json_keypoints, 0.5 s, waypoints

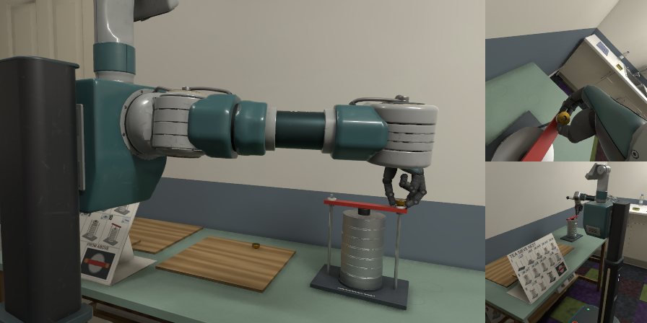R 541 -451 246, 1 2 -100, 33 -94 -2, 19, tips 15 27 124, 23 61 125, 6 61 125, -10 42 56, -22 42 51. Base. Camera -368 -553 416, 84 53 -10, 53 -85 2
{"arm": {"points": [539.1, -453.7, 365.6, 534.3, -432.5, 246.0, 547.2, -469.0, 245.2], "thumb": [14.7, 27.3, 124.5], "index": [23.3, 60.8, 124.8], "middle": [5.9, 61.4, 124.8], "ring": [-10.3, 41.9, 56.5], "little": [-21.8, 41.8, 51.4]}, "base": [0.0, 0.0, 0.000]}

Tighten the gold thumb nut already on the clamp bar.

{"arm": {"points": [541.2, -452.6, 363.9, 543.2, -430.2, 244.1, 540.3, -472.4, 243.7], "thumb": [15.0, 26.0, 124.3], "index": [23.5, 63.1, 125.0], "middle": [6.0, 63.5, 125.0], "ring": [-9.6, 41.1, 56.9], "little": [-21.4, 41.8, 51.3]}, "base": [0.1, 0.0, 0.000]}
